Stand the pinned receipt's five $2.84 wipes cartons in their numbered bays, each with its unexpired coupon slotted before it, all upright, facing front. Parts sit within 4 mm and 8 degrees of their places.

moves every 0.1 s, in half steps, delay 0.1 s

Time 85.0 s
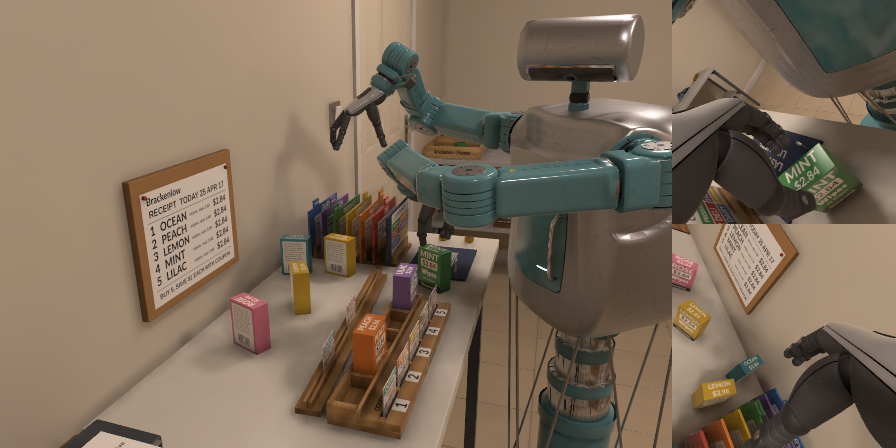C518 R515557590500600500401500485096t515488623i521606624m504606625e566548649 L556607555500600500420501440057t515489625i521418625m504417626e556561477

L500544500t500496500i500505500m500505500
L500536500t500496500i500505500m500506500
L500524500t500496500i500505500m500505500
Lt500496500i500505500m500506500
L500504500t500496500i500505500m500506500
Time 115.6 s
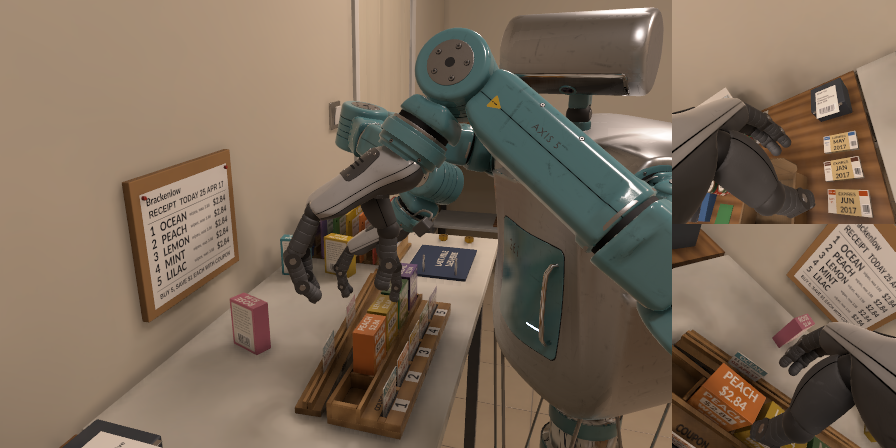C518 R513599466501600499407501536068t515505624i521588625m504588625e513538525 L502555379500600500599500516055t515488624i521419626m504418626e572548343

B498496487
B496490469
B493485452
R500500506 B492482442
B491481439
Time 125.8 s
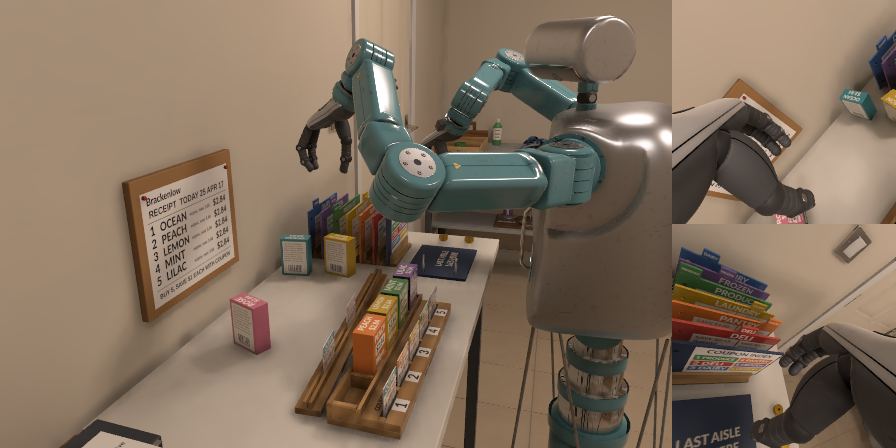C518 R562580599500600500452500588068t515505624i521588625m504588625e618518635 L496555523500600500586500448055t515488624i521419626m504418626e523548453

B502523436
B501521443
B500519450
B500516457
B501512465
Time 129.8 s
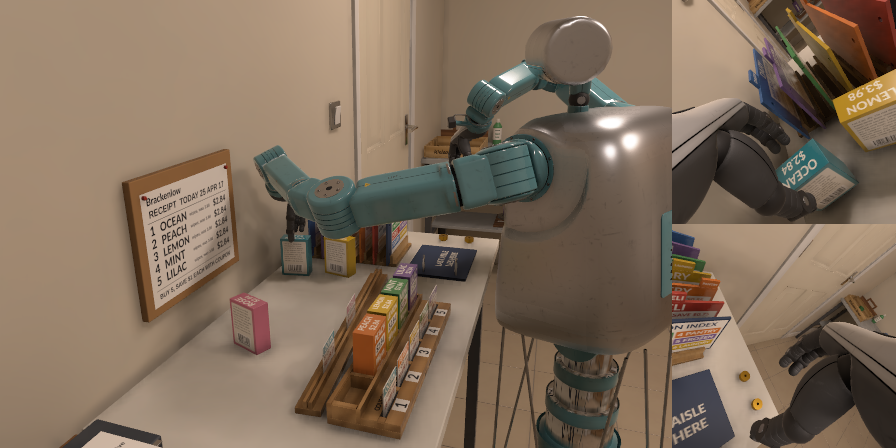C518 R581580608500600500485500599068t515505624i521588625m504588625e644518624 L473611584500600500481500402060t515491625i521415626m504416626e499571499

L500534500t500496500i500504500m500505500
L498524501t500496500i500505500m500506500
L500512500t500496500i500505500m500506500
Lt500496500i500505500m500506500
L500500500t500496500i500506500m500506500
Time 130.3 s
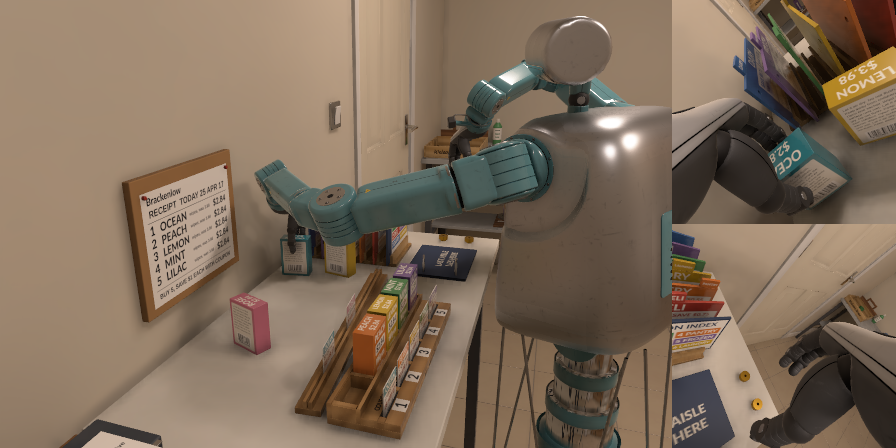C518 R581580608500600500485500599068t515505624i521588625m504588625e644518624 L473618584500600501481501402047t515485625i521422626m504424626e500574499

Lt500496500i500506500m500506500
Lt500496500i500506500m500506500
Lt500496500i500506500m500506500
Lt500495500i500506500m500506500
Lt499500500i500506500m500500499
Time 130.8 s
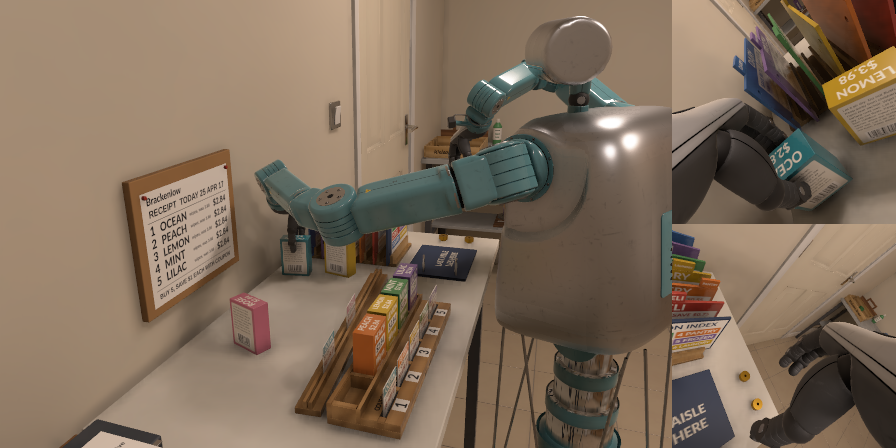C518 R581580608500600500485500599068t515505624i521588625m504588625e644518624 L473618584500600501481501402034t516480625i521431626m504432626e500574499

Lt500497500i500502500m500502499
Lt500493499i500503499m500503499
Lt501488498i500505498m500505499
L499496498t501487498i500507498
L504476493500506500500t501487497i499508498m500506498
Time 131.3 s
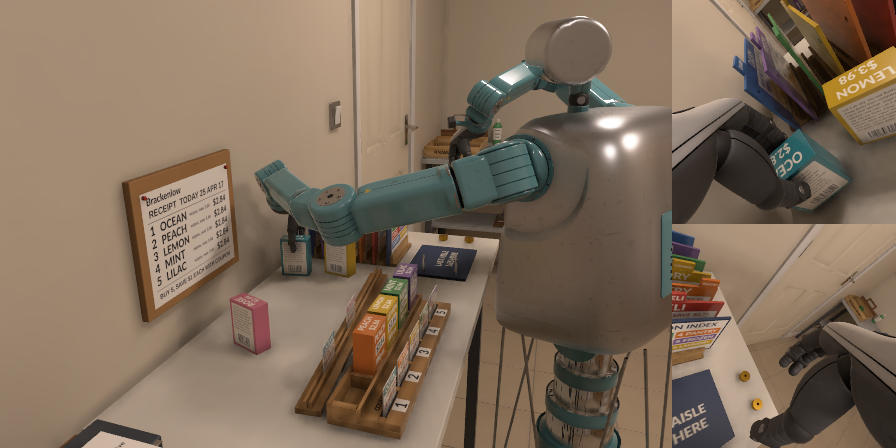C518 R581580608500600500485500599068t515505624i521588625m504588625e644518624 L473618584500600501481501402032t516480625i521433626m504433626e500574499

L510454485500514500500
L518450474500524500500
L524460468499534498500t500488498
L525470464498538499500
L526474461500540500500
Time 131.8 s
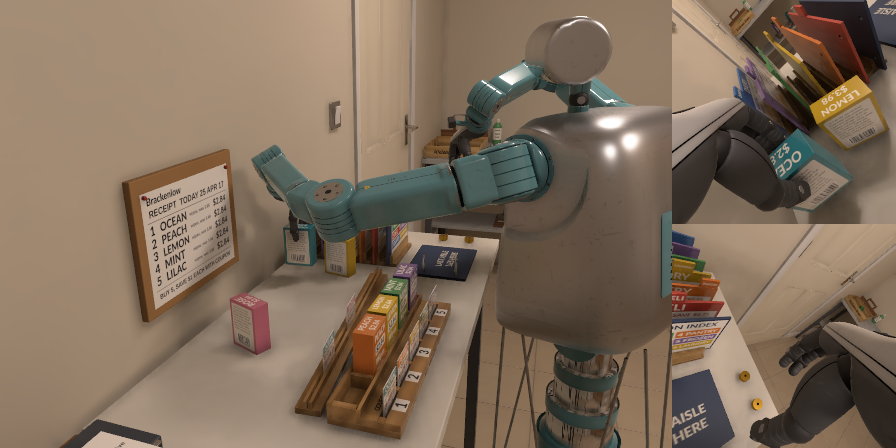C518 R581580608500600500485500599068t515505624i521588625m504588625e644518624 L477608578500600500462500407031t516479624i521433625m504434626e499571496

L528476461500540500500
L528480459500538500500
L528480459498538499500e496488485
L530482458498540499500e496488485
L530482458500540500500
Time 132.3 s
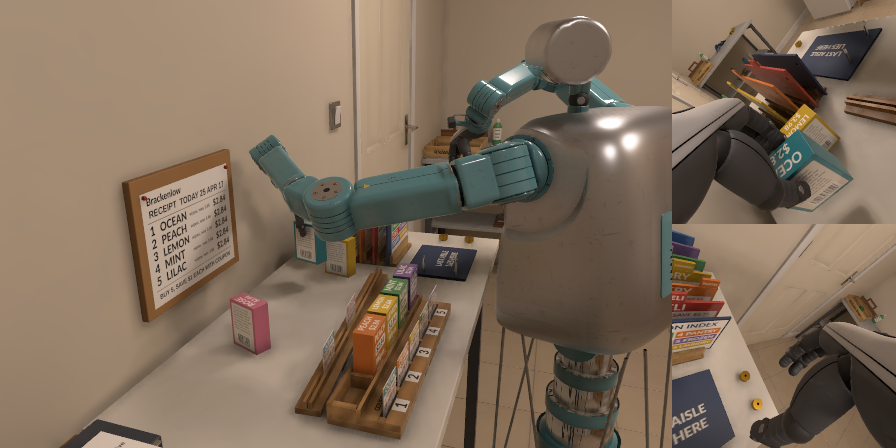C518 R581580608500600500485500599068t515505624i521588625m504588625e644518624 L484603567500600500432500426031t515480624i521434625m504434626e498569492

L530482460500540500500
L528482459499538498500
L528482459499538498500
L530484458498538501500
L530482458498540501500
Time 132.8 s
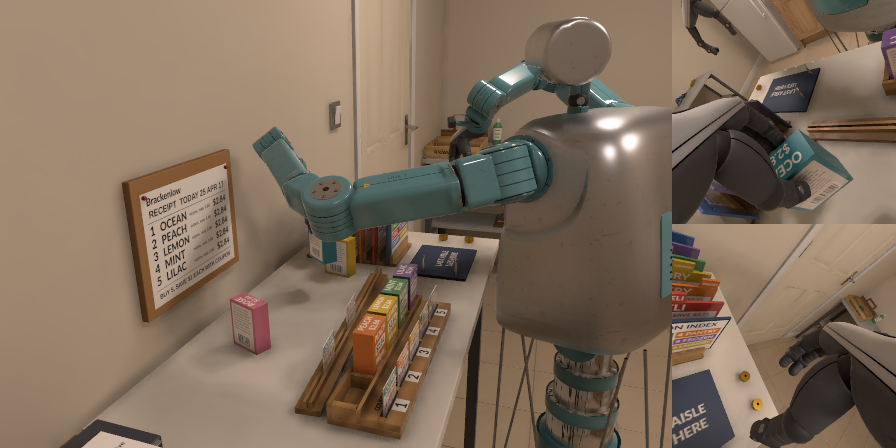C518 R581580608500600500485500599068t515505624i521588625m504588625e644518624 L492598556500600500411500455031t515480624i521434625m504434626e497568488

L530482458499540498500
L528482459499538498500e498484484
L528484459500538500500e496472478
L530482458500540500500e496470480
L530482458498540501500e497476482
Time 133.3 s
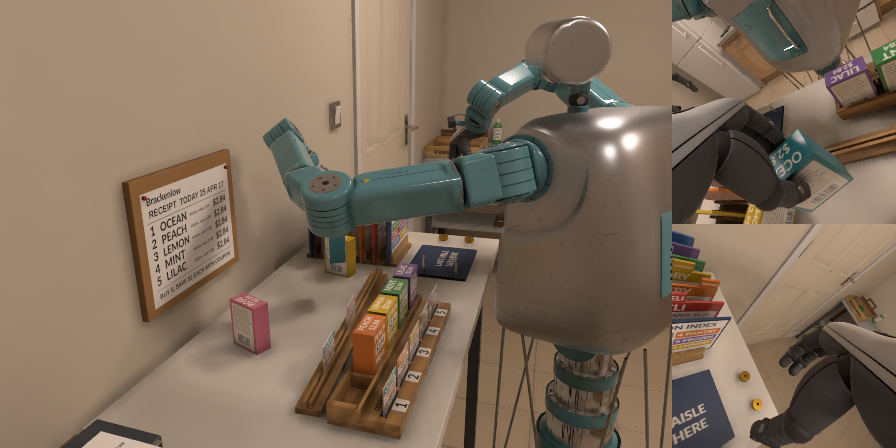C518 R581580608500600500485500599068t515505624i521588625m504588625e644518624 L499594546500600500401500489031t515480624i521434625m504434626e497565484

L528482459498538499500e498474484
L528484459499538498500e498472480
L530482458500538500500e499476484
L530482458500538500500e499474484
L530482458499540498500e501474481
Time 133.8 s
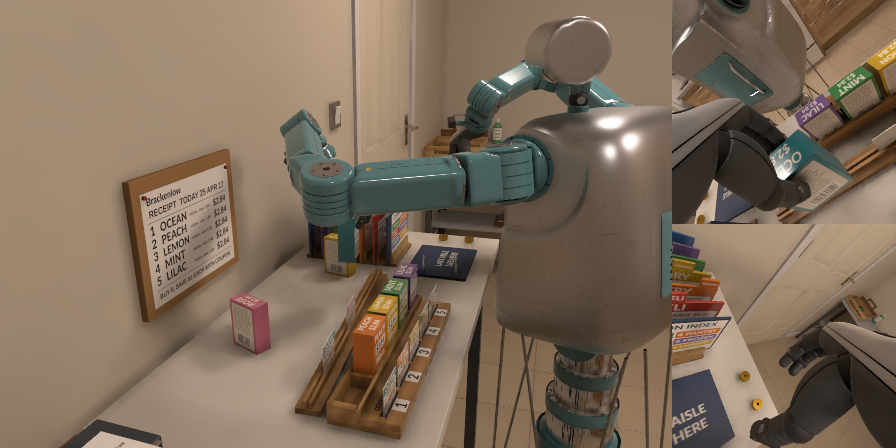C518 R581580608500600500485500599068t515505624i521588625m504588625e644518624 L507589535500600500403500524031t515480625i521434625m504434626e496558479

L528484459499538498500e501470483
L528484459498538501500e503464481
L528484461498534501500e503464482
L524484466499528498500e505464480
L513490480499516498500
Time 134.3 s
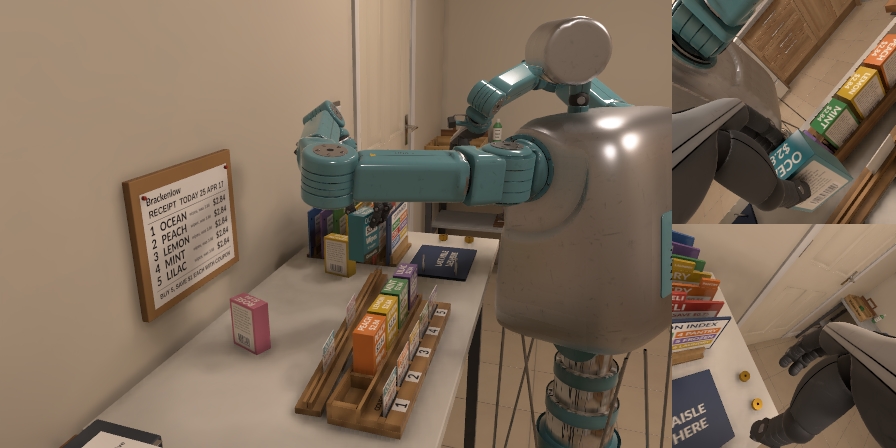C518 R581580608500600500485500599068t515505624i521588625m504588625e644518624 L515585524500600500416500555031t515480625i521434625m504434626e497550473

L506496492
hold
hold
hold
B498503502
B493511509
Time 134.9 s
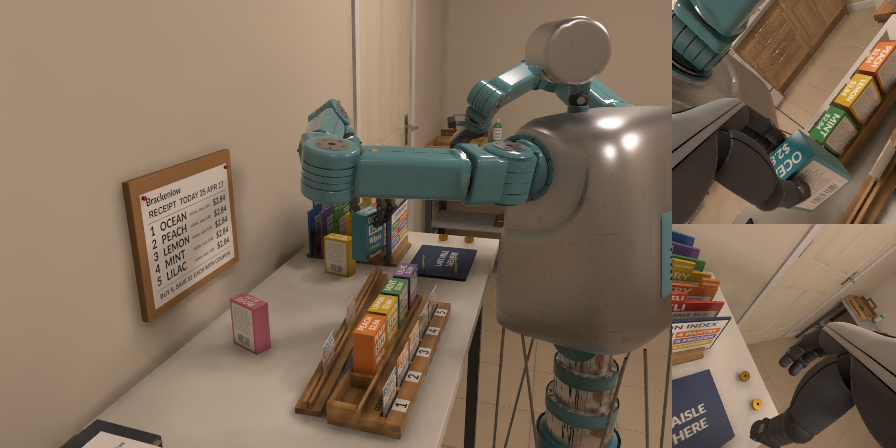C518 R581580608500600500485500599068t515505624i521588625m504588625e644518624 L516584522500600499419501559031t515480625i521434625m504434626e497547472

B486522519
B478533528
B472543535
L499500496 B468549540
B467551542
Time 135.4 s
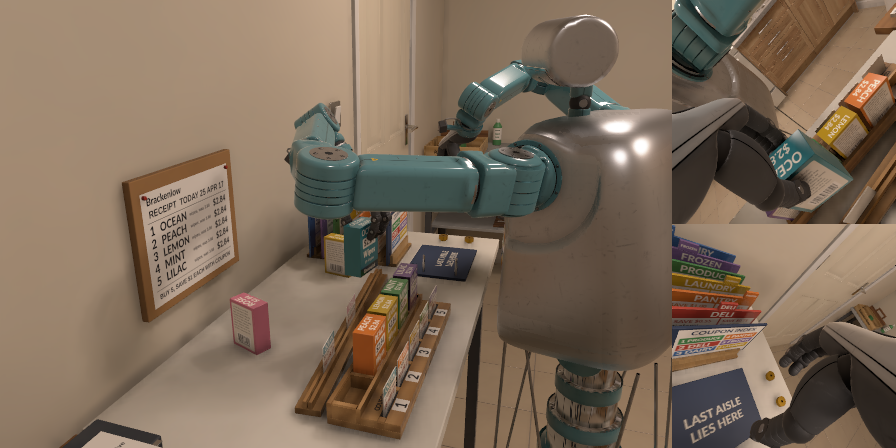C518 R571580593500600500478500598068t515505624i521588625m504588625e630518609 L511584503500600499415501553031t515480625i521434625m504434626e496547446

B467550542
Lt499487498i500507498m501505499 B469546539
B473540534
B479532527
B486521518
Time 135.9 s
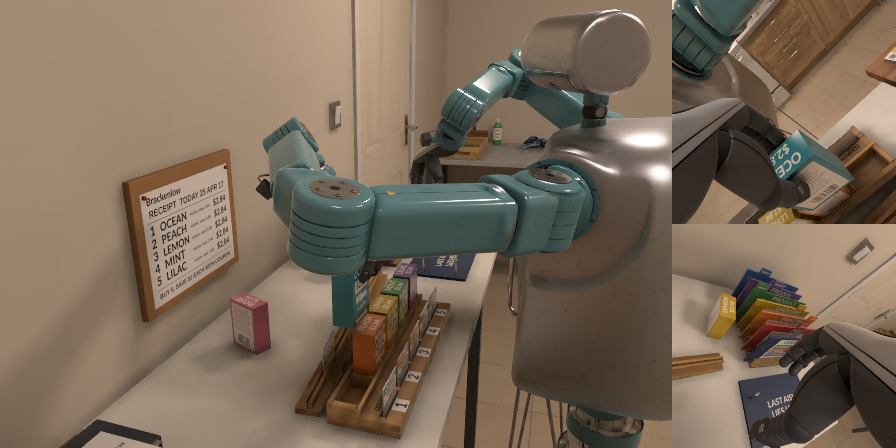C518 R549580548500600500463500593068t515505624i521588625m504588625e607518578 L505584450501600500408501539031t515479625i521434625m504433626e499547397

B494510508
hold
hold
hold
hold
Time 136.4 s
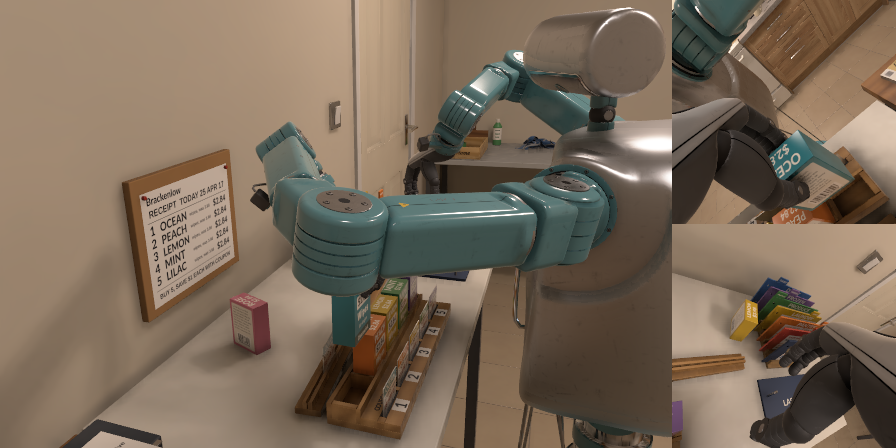C518 R546580540500600500460500592068t515505624i521588625m504588625e602518571 L505584440501600500407501535031t514479625i521434625m505433626e500547386

Lt501487497
hold
hold
hold
L499512498506500498500
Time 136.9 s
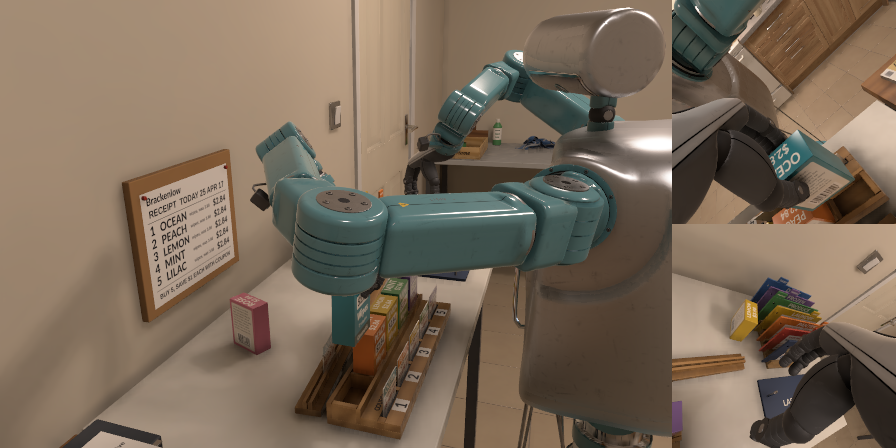C518 R546580539500600500460500591068t515505624i521588625m504588625e602518571 L505584440501600500407501535031t514479624i521434625m505433626e500547386

L499530496510498497500
L499560496t502487498
L499584498
L500588500
L500580500
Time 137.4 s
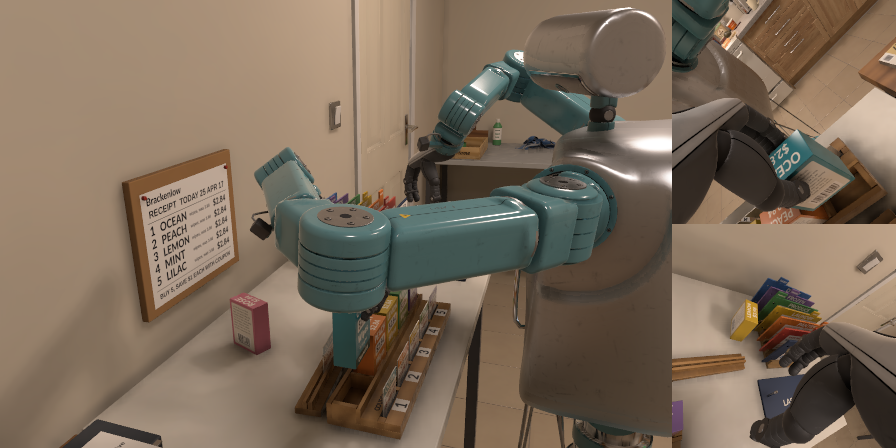C518 R546580539500600500460500591068t515505624i521588625m504588625e602518571 L505596439502600504406500535031t515479624i521434625m505433626e501551383

L500564500
L500550500
L500534500
L500524500e499500502
L500516500
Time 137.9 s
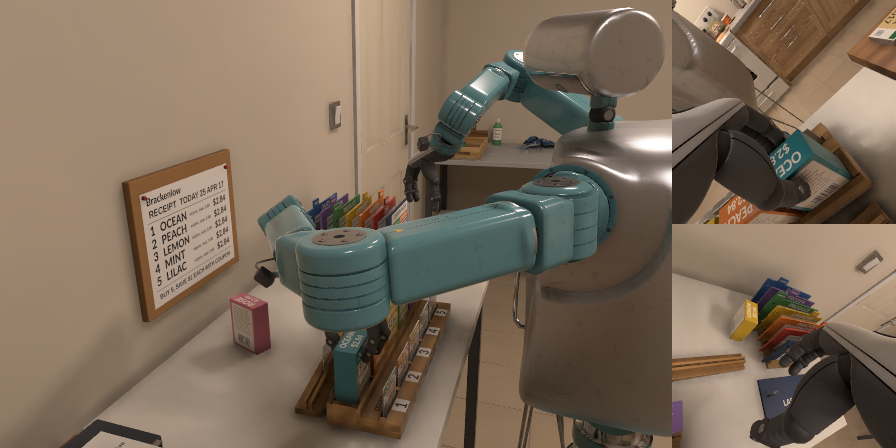C518 R546580539500600500460500591068t515505624i521588625m504588625e602518571 L505612439502600504406501535031t516479625i521434625m505433626e501557383

L500510500
L500506500
hold
hold
hold
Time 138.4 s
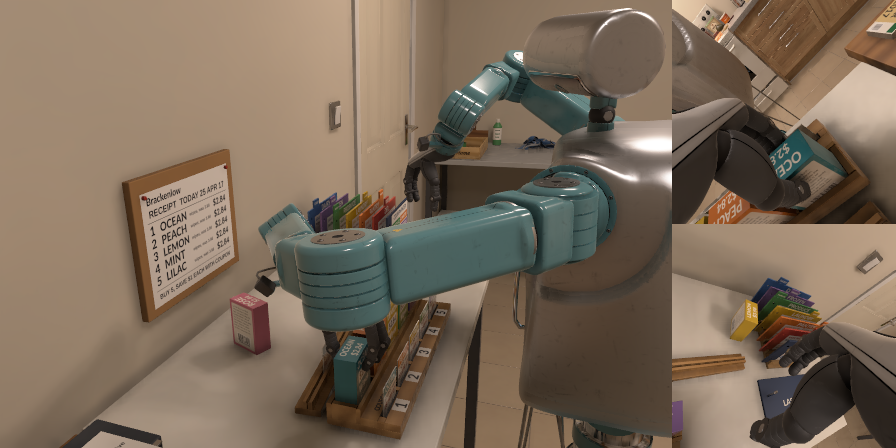C518 R546580539500600500460500591068t515505624i521588625m504588625e602518571 L505614439502600504406500535031t516479625i521434625m505433626e501557384

L500500500t501494499i500504499m500503499
L500502500t499500500i500501500m500501500
Lt500501500i500499500m500499500
Lt500501500i500498500m500498500
Lt500501500i500497500m500497500
Lt500502500i500497500m500497500
Lt500507500i500491500m500489500
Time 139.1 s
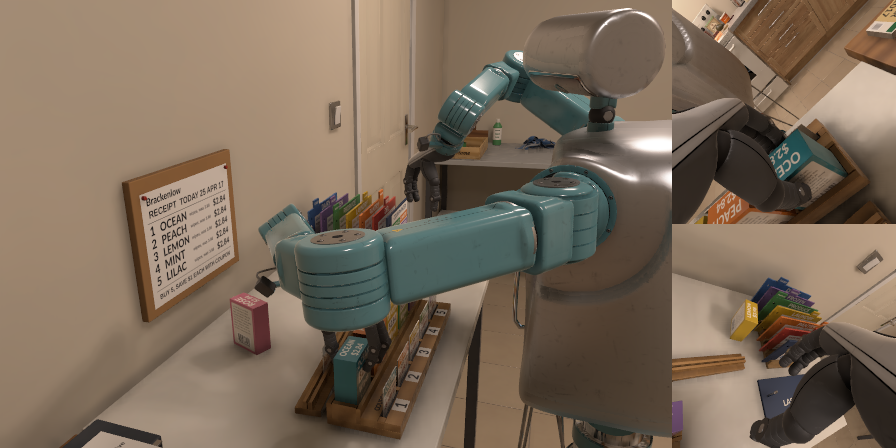C518 R546580539500600500460500591068t515505624i521588625m504588625e602518571 L505615439502600504406500535036t515482625i521431626m504431626e501557384

L500496500t500508500i500489500m500488499
L500476500t500505500i500491500
L500452500t500501500
L493430506500494500500m500499500
L486420516499486498500
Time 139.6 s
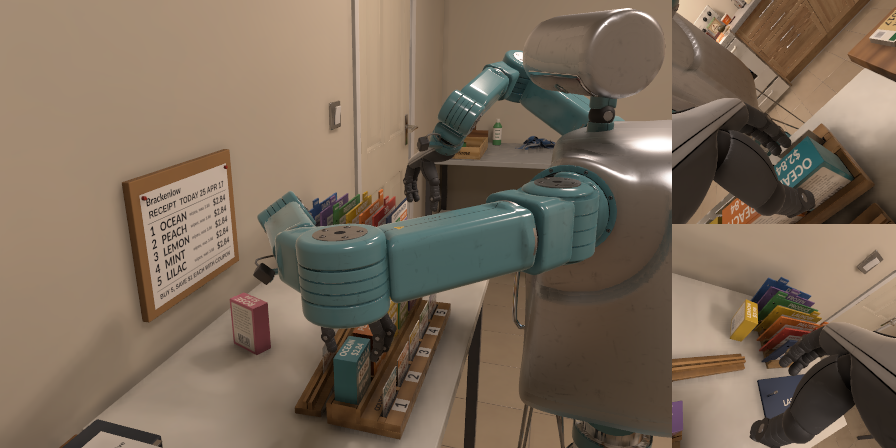C518 R546580539500600500460500591068t515505624i521588625m504588625e602518571 L505608439502600504406500534055t515489625i521419626m504418625e501555383

L475424530498478499500
L465434539498470501500
L457442547496466501500e486474537
L454446550496466501500e484472546
L456450550496468501500
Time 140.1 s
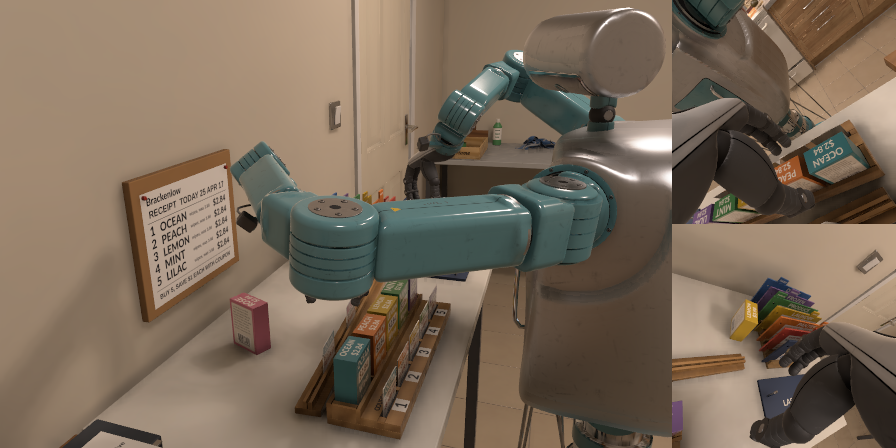C518 R546580539500600500460500591068t515505624i521588625m504588625e602518571 L496590448501600502401501511055t515488625i521419626m504418626e499550389

L459456545498470501500
L465464537498476501500
L475474528500484500500
L488486516501492502500
L495494505501496502500
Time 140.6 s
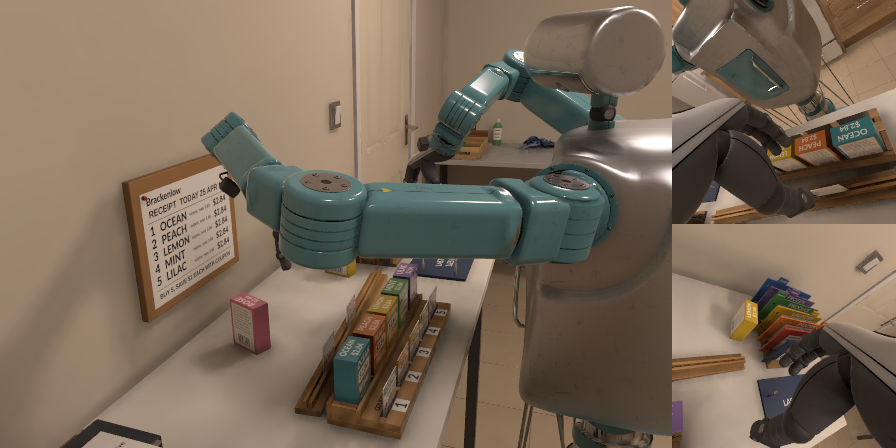C518 R546580539500600500460500591068t515505624i521588625m504588625e602518571 L487580458501600500401501489055t515488625i521419626m504418626e496545399

hold
hold
hold
hold
hold
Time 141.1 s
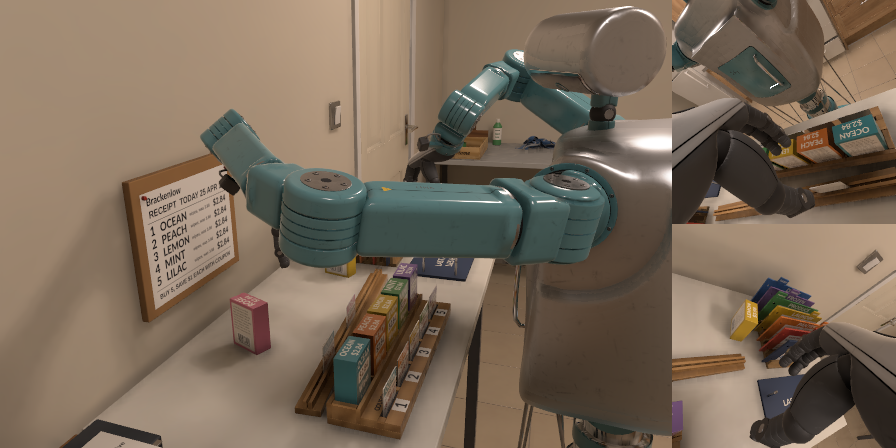C518 R546580539500600500460500591068t515505624i521588625m504588625e602518571 L487580458500600500401500488055t515488625i521419626m504418626e496545400

hold
hold
hold
hold
hold
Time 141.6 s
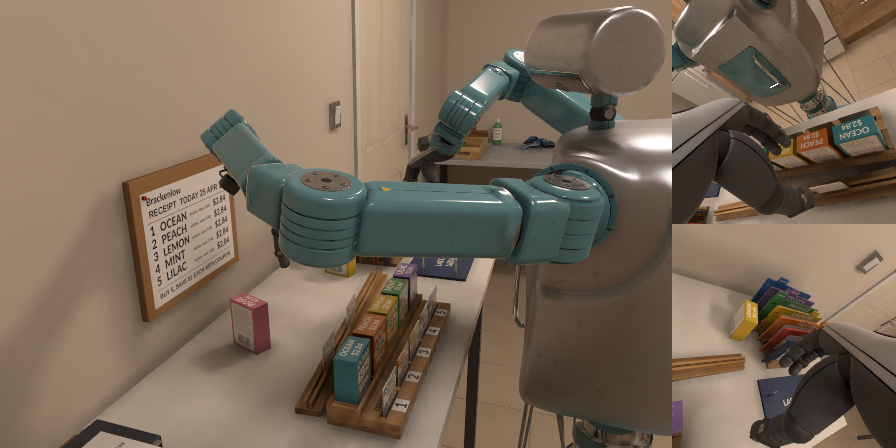C518 R546580539500600500460500591068t515505624i521588625m504588625e602518571 L487580458500600501401500488055t515488625i521419626m504418626e496545400

done
